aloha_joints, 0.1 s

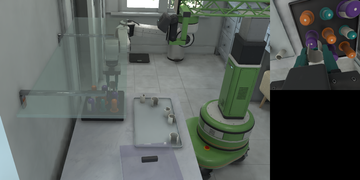R joints 10 95 -87 104 95 -91 5, 773 313 170, -1 1 -100, 100 -1 -1, 36. Torso joints 288. Base. Camera 679 1599 929, -2 -85 -53, -100 1 3
[0.168, 1.650, -1.517, 1.821, 1.666, -1.594, 0.093, 0.39, 0.288, 0.000, 0.000, 0.000]

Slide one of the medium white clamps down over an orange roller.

[0.208, 1.669, -1.502, 1.717, 1.681, -1.619, -0.048, 0.28, 0.288, 0.000, 0.000, 0.000]
